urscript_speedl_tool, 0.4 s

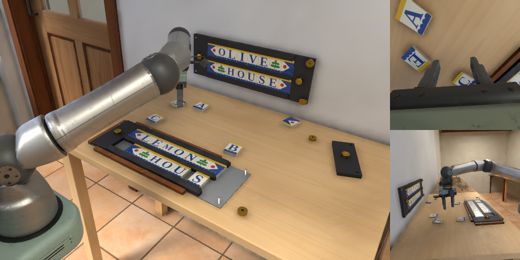R -54 577 1126, -1 100 0, 3 0 -100, 56. Base. Camera 1512, 0 53 85, 100 0 0

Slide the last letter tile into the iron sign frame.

speedl(in_tool([-0.019, -0.215, 0.039, -0.02, 0.00, -1.28]), a=5)
rq_move(125)
set_base([0.000, 0.000, 0.000])
